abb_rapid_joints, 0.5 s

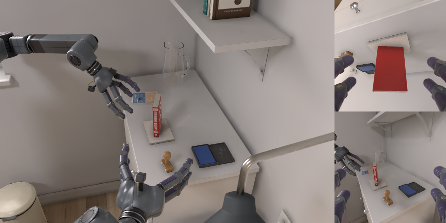R joints -9 53 19 123 124 -52 38, 606 -221 262, 47 88 -7, 88 -47 -4, 151, tips 22 -87 176, 22 87 176, -22 87 176, -22 -87 176. L joints 3 79 -1 125 -110 59 107, 595 248 153, 62 -22 -75, 34 94 0, 130, tips 22 75 176, 22 -74 176, -22 -74 176, -22 74 176. Torso joints 720. Camera 495 -802 867, 19 78 -59, 97 -24 0
T_ROB_R: MoveAbsJ [-9.1,52.8,19.3,123.1,124.1,-52.4,37.8], vmax, fine, tool0;
T_ROB_R: g_MoveTo 151.3;
T_ROB_R: Set_thumb [22.1,-87.4,176.0];
T_ROB_R: Set_index [22.1,87.2,176.1];
T_ROB_R: Set_middle [-22.1,87.2,176.1];
T_ROB_R: Set_ring [-22.1,-87.2,176.1];
T_ROB_L: MoveAbsJ [3.4,78.5,-1.5,125.2,-109.9,58.6,107.5], vmax, fine, tool0;
T_ROB_L: g_MoveTo 130.0;
T_ROB_L: Set_thumb [22.1,74.8,176.0];
T_ROB_L: Set_index [22.1,-74.4,176.0];
T_ROB_L: Set_middle [-22.1,-74.5,175.8];
T_ROB_L: Set_ring [-22.1,74.2,175.7];
Set_torso [720.0];

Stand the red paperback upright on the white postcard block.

T_ROB_R: MoveAbsJ [-9.2,52.8,19.3,123.1,124.1,-52.4,37.8], vmax, fine, tool0;
T_ROB_L: MoveAbsJ [4.2,78.4,-1.8,124.9,-108.8,59.9,106.9], vmax, fine, tool0;
T_ROB_L: g_MoveTo 130.3;
T_ROB_L: Set_thumb [22.1,74.7,176.0];
T_ROB_L: Set_index [22.1,-74.7,175.9];
T_ROB_L: Set_middle [-22.1,-74.1,175.9];
T_ROB_L: Set_ring [-22.1,73.8,175.8];
